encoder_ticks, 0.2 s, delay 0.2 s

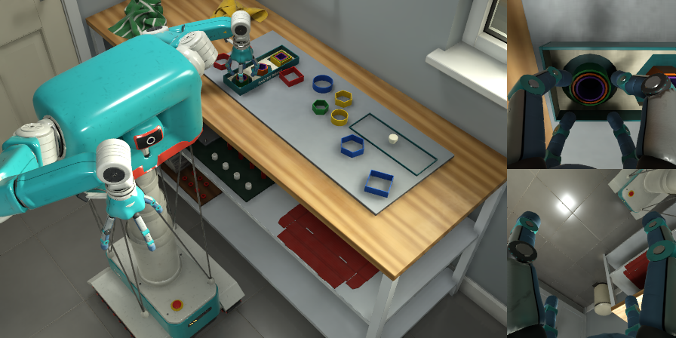R joints 108 66 -70 96 -64 105 148, 430 -241 387, 0 0 -100, 0 100 0, 126, tips 0 -73 123, 72 0 123, 0 72 123, -72 0 123. L joints -64 11 68 131 -114 101 84, -105 549 64, -1 1 -100, -67 74 1, 59, tips 0 36 123, 36 0 123, 0 -36 123, -36 0 123. Torso joints 416. Base. Camera 1206 -560 1459, -50 44 -75, 67 74 -2
3279,2803,1246,3144,1324,3247,3731,126,0,-73,123,72,0,123,0,72,123,-72,0,123,1320,2174,2817,3535,756,3202,3001,59,0,36,123,36,0,123,0,-36,123,-36,0,123,416,0,0,2048

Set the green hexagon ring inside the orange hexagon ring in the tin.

3279,2803,1246,3143,1324,3247,3730,126,0,-73,123,72,0,123,0,72,123,-72,0,123,1419,2323,2792,3530,758,3271,3208,62,0,38,123,38,0,123,0,-38,123,-38,0,123,416,0,0,2048
